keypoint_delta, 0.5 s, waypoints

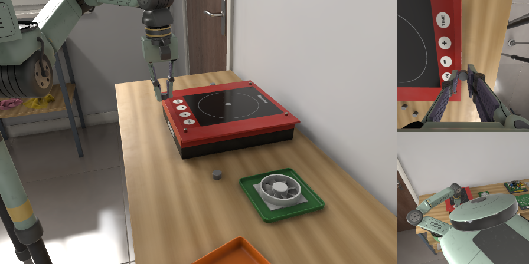R -104 328 800, 0 100 1, -96 0 -28, 19. Base. Camera 441, -2 50 87, 100 3 0

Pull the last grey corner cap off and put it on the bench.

R497538383492500495508500500 B500500500
